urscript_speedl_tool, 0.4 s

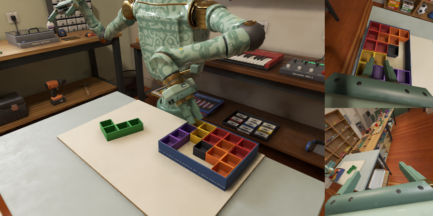R -525 139 1243, -20 42 -89, -92 23 32, 110. L 94 381 624, 46 76 -45, -70 0 -72, 28. Camera 1275, -1 48 88, 100 3 0

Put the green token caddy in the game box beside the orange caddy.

speedl(in_tool([0.000, 0.000, 0.000, 0.00, 0.00, 0.00]), a=5) # right
rq_move(0) # right
speedl(in_tool([-0.094, 0.183, -0.110, -0.13, 0.12, 0.15]), a=5) # left
rq_move(190) # left
